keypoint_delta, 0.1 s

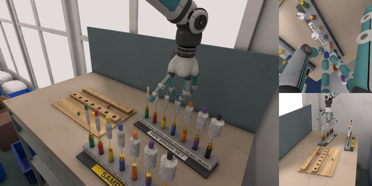R 149 290 532, -1 100 4, 73 3 -68, 21, tips 0 -19 147, 108 -35 134, 11 15 146, -11 15 147, -112 -36 130. Base. Camera 517, 1 47 88, 100 -2 0

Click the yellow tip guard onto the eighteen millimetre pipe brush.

R474483511496500503503500497t500500500i503498497m500500499r500500499l499499499 B500500500
